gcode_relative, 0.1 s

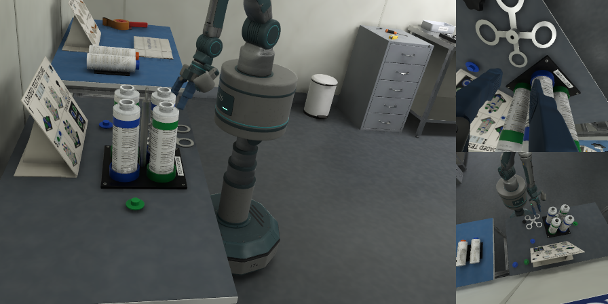R 434 140 931, 43 10 -90, -22 97 1, 54. Base. Camera 1080 1515 1584, -48 -74 -48, -87 47 15

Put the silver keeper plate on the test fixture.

G91 G1 X-3.3 Y-13.2 Z-19.4 A-0.2 B0.1 C-2.2 S53.6
